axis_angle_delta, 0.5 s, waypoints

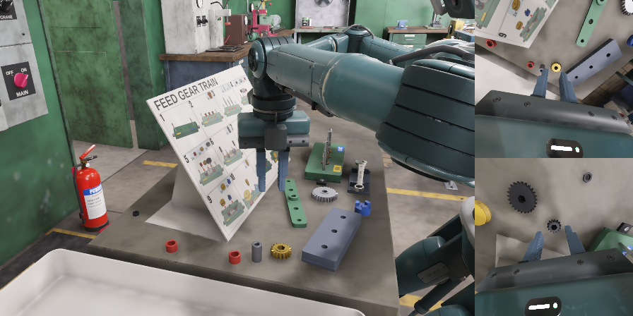R 473 -215 909, 0 0 -100, -87 -50 0, 43. L 379 260 988, 0 0 -100, -94 -35 0, 22. Base. Camera 260 812 1274, 29 -88 -39, -95 -30 -2

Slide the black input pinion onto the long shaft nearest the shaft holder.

right position: 0.0 -0.1 -3.4; rotation: 0.09 -0.19 0.98 0.2
left position: 0.0 0.0 0.0; rotation: 0.58 0.82 0.04 0.1
base: 0.0 0.0 0.0
